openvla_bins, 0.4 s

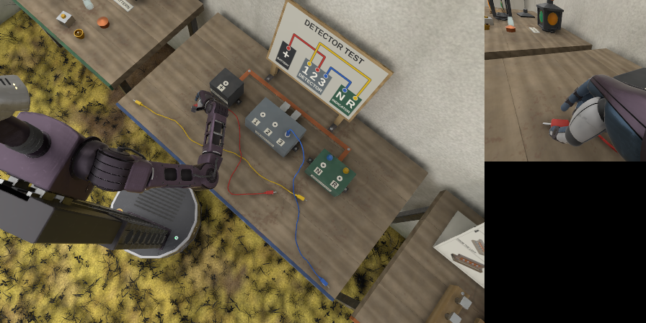R -194 -246 1270, -53 20 82, 1 -97 24, 15, tips 13 20 104, 13 59 105, 5 36 62, -8 34 55, -18 33 50. Base. Camera 1204, 1 -27 -96

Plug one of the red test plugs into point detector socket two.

127 125 138 125 124 72 32 128 133 128 128 124 128 128 128 128 128 128 128 128 128 128 128 128 128
